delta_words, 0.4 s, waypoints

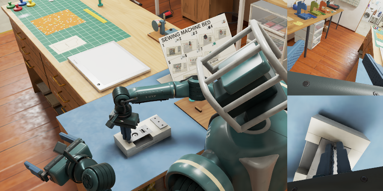R -146 1021 1075, 0 100 0, -93 0 36, 8. L -310 677 675, -76 17 63, 63 -7 78, 110. Base. Camera 1082, -5 60 80, 100 8 0

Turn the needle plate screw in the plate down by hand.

R left 1 down 2 near 1 cw 58 close 8 L left 1 B500500500
